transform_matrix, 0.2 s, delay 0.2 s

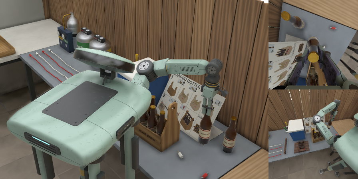R 584 -313 291, -1 0 -100, -100 5 1, 28. Base. Camera -787 -701 1261, 73 44 -53, 52 -85 0
matrix: -0.052 -0.999 -0.006 0.584 -0.999 0.052 0.001 -0.313 0.000 0.006 -1.000 0.291; gripper: 0.028
base: 0.000 0.000 0.000

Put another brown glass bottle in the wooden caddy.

matrix: -0.098 -0.995 0.002 0.620 -0.995 0.098 -0.003 -0.236 0.002 -0.002 -1.000 0.341; gripper: 0.000
